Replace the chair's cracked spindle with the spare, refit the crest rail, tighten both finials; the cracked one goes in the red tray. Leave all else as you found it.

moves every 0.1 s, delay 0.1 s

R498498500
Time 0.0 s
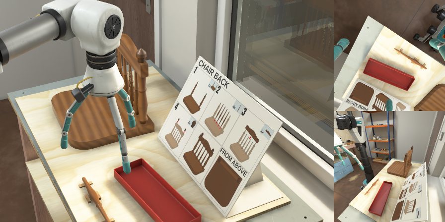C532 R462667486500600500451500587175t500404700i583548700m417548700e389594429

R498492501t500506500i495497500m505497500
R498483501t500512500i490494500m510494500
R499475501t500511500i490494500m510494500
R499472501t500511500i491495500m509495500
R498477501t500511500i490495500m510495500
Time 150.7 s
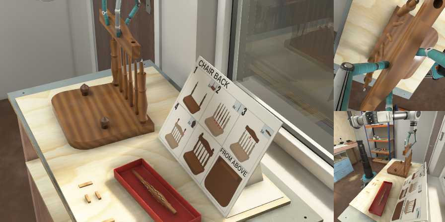C532 R461666645494600498408493461066t500495697i550527699m451528699e418598565

R512503499
hold
hold
hold
hold
hold
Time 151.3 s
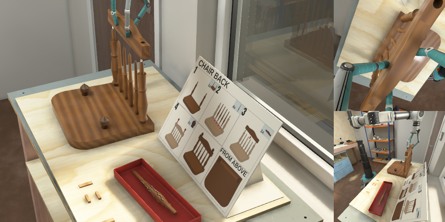C532 R466667645494600498408494461066t500495697i550527699m451528699e418598569

hold
R497497499
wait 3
R495499497501500498500
R492501495502500495500
R492505495
R494508496502501497500
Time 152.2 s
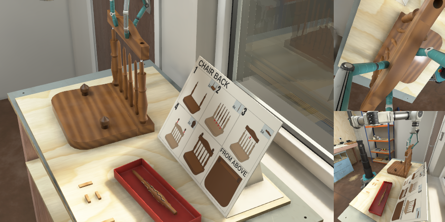C532 R465668645497600499408497461066t500495697i550527699m451528699e418598567

hold
R498503499
R498499499
hold
hold
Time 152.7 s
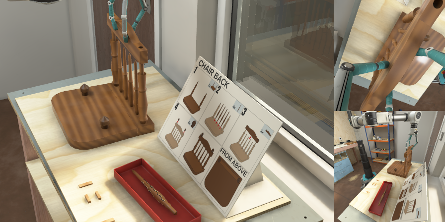C532 R465671644499600500408499461066t500495697i550527699m451528699e419599563

hold
R498499499
R498501499500499500500
R498503500
R498504500
R498505499
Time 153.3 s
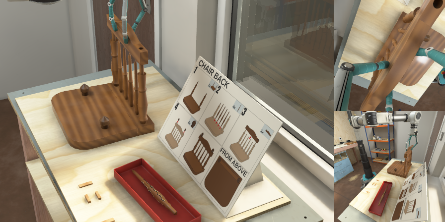C532 R465672645499600500408499461066t500495697i550527699m451528699e419599563

R498505499
R498505499
R498504499
R498504499
R498504499
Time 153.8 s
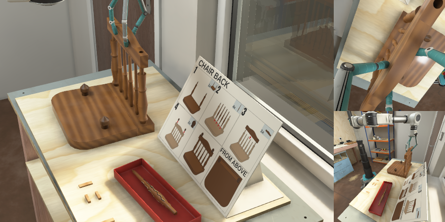C532 R465675645499600500408499461066t500494697i550527699m451528699e419600564

R498505499
R498505499
R498505499
R498505499
R498505499
